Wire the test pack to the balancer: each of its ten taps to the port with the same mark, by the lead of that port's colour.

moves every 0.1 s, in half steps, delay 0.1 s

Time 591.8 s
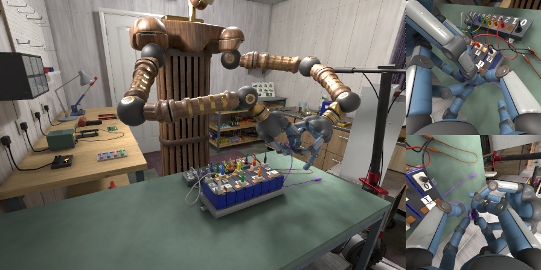C519 R591575439570571509559450436031t500475679i525500679m500525679r475500679e437538427 L595581440430570490485498599006t500512662i626499673m499487662r384500677e648497546

Rt500505500i495500500m500495500r505500500
Ri495500500
Rt500505500i495500500m500495500r505500500
Rt500505500i495500500m500495500r505500500
Rt500506500i495500500m500495500r505500500
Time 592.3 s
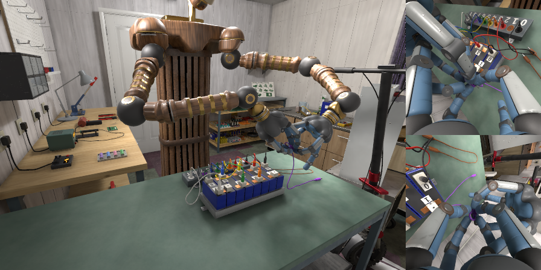C519 R591575439570571509559450436021t500480679i520500679m500521679r480500679e437538427 L594581440430570490485498599006t500512662i626499673m499487662r384500677e648498546

Rt500506500i494500500m500495500r505500500
Rt500506499i499500499m500495500r505500500
Rt500507499m500499500r506500500
Rt500503499r506500500
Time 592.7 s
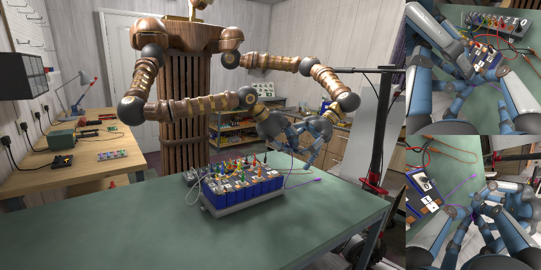C519 R591575439570570510559450436012t500485680i517501680m500516680r485500679e437538427 L595581440430570490485498599006t500512662i626500673m499487662r384500677e648498546

Rt500502498r506500499
Rt500505497i496499498m500494497r504500497
Rt500511495i487500494m500486493r511500493
Rt500518490i477500487m500476486r521500486
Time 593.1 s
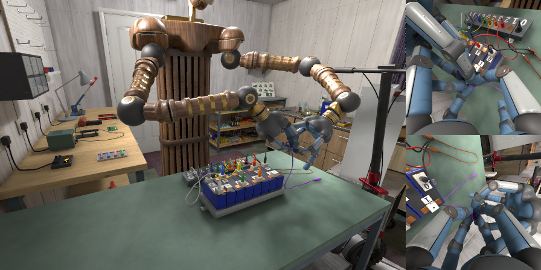C519 R591575439570571509559450436011t500486680i519500679m500517680r489500680e437538427 L595581440430570490485498599006t500512662i626499673m498487662r384500677e648497546

Rt500522486i471500481m500470480r528500480
Ri472500482r527500481
hold
hold
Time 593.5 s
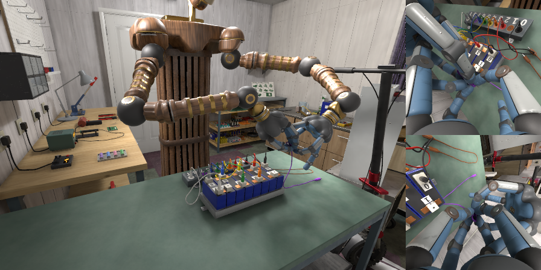C519 R591575439570571510559450436006t500489679i517500679m500514679r491500678e437538427 L594581440430570490485498599006t500512662i626499673m499487662r384500677e648497546

hold
hold
Lt500493495i502500499m502512492
Lt500498498i501500499m501504497
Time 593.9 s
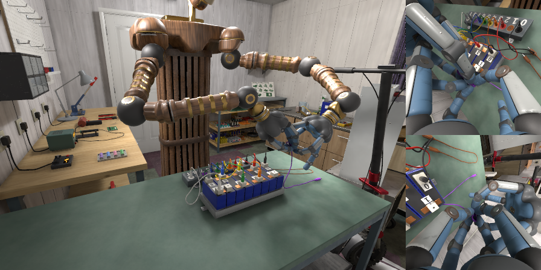C519 R591575439570571509559450436006t500489679i517500679m500515679r491500678e437538427 L594581440430570490485498599006t500512662i626499673m499487662r384500677e648497546

Lt500501500i501500500m500499500
Lt500501500m500499500
Lt500502500m500498500
Lt500502500m500498500
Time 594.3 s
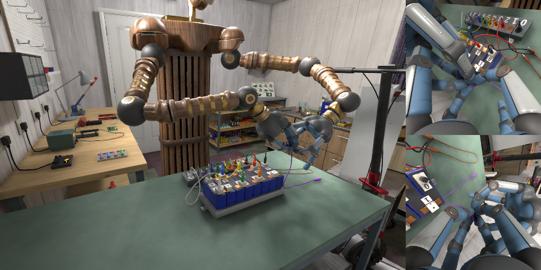C519 R591576439570571510559450436006t500489679i517500679m500515679r491500678e437538427 L594581440430570490485498599009t500514663i625499674m499485663r384500677e648498546

Lt500506500i502500499m500494500r494500497
Rt500517490i475500485m500474484r523500485 Lt500508500i512500492m501493500r483500491
Rt500514492i480500488m500479487r518500488 Li521501484m501495500r483500491
Lt500503500r484500490
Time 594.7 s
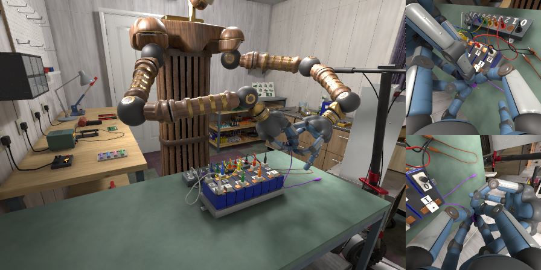C519 R591575439570571510559450436006t500489679i517500679m500515679r491500678e437538427 L594581440430570490485498599019t500519662i625499673m499480662r379500675e648498546

Rt500516490i477500486m500476485r521500486 Li520501484r486500489
Rt500518489i474500484m500473483r523500484 L500500500500500500500t500499500i519501484r487500490
Rt500520488i471500482m500471481r526500482 L506504502i519501484
L510508504i524501477r495500496
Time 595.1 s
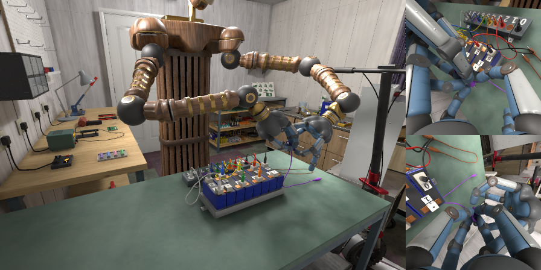C519 R591575439570571509559450436006t500489679i517500679m500515679r491500678e437537427 L595582440430571490484498599025t500522662i633500668m500478662r359500662e648498546

L514510503i525501475
L524520505
L536526506i517500480r498500498e494528490
L555508509i509500488e498514496
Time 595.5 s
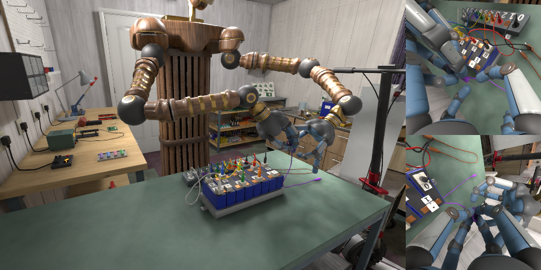C519 R591575439570571509559451436005t500490679i518500679m500515679r491501678e438537427 L599586440431571490485498599024t500522662i652501652m500478662r356500660e648500546

Rt500514492i478500488m500478487r518499488 L569480511i494499507e500498500
Ri479500488 L575450511i491499510e502482504
L573430511i491499509e504472498
L573424511i493500507e502468498
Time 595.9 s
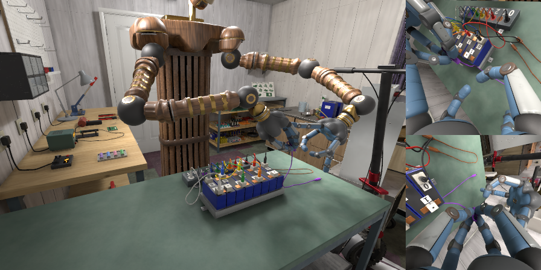C519 R591575439570571509559450436006t500490679i518500679m500515679r491501678e438537427 L614583442430571490485498599024t500522662i653500651m500478662r356500660e648499548

L571428511502500498500e500466494
L567462521505498484500e502460496
L560508533509496470500e504458508
L546550542510492457500e505452514
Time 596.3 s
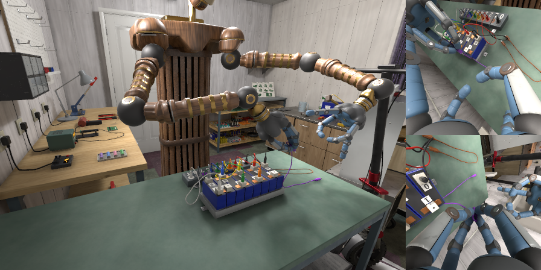C519 R591576439570571510559450436006t500490679i518500679m500515679r491501678e437538427 L630570446434574491484497599024t500522662i646500657m500478662r356500660e650490551

L532584549512490447500e502452510
L524598549511490443500e496450496
L524596547509490445500e491452482
L520588543508490452500e487460469
